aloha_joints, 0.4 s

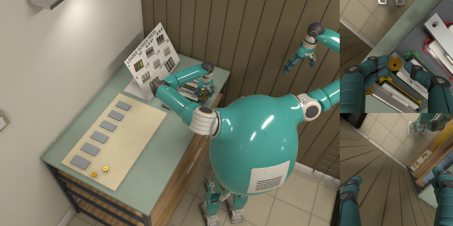R joints -17 109 63 122 -55 106 137, 267 -350 1153, 0 0 -100, 0 100 0, 126, tips 0 -75 146, 12 74 147, -12 74 147. L joints 77 42 -67 103 -104 90 164, 435 81 863, 1 -1 -100, 0 100 -1, 28, tips 0 23 145, 12 -22 147, -12 -22 146. Torso joints 472. Base. Camera -711 571 2262, 60 -15 -79, -23 -97 0
[1.350, 0.739, -1.161, 1.797, -1.815, 1.569, 2.871, 0.22, 0.000, 0.023, 0.145, 0.012, -0.022, 0.147, -0.012, -0.022, 0.146, -0.297, 1.910, 1.093, 2.127, -0.962, 1.850, 2.394, 1.00, 0.000, -0.075, 0.146, 0.012, 0.074, 0.147, -0.012, 0.074, 0.147, 0.472, 0.000, 0.000, 0.000]

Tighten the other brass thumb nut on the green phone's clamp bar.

[1.360, 0.744, -1.175, 1.798, -1.806, 1.557, 2.674, 0.14, 0.000, 0.018, 0.145, 0.012, -0.017, 0.147, -0.012, -0.018, 0.146, -0.297, 1.911, 1.093, 2.126, -0.962, 1.850, 2.394, 1.00, 0.000, -0.075, 0.146, 0.012, 0.074, 0.147, -0.012, 0.074, 0.147, 0.472, 0.000, 0.000, 0.000]
